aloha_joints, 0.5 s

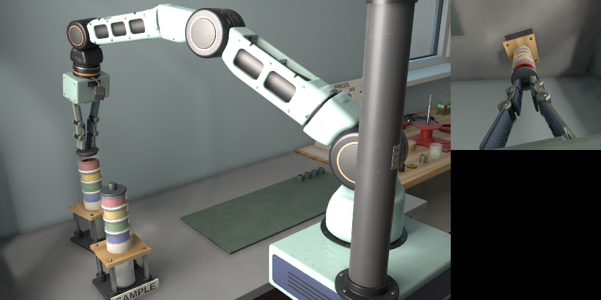R joints -19 53 5 44 -7 69 9, 711 250 1073, 23 5 -97, -24 97 -1, 17. Torso joints 388. Base. Camera -412 620 1436, 76 -55 -34, -60 -80 -3
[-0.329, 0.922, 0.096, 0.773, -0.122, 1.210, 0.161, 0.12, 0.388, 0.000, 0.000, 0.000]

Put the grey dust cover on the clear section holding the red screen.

[-0.327, 0.918, 0.096, 0.785, -0.121, 1.201, 0.160, 0.10, 0.388, 0.000, 0.000, 0.000]
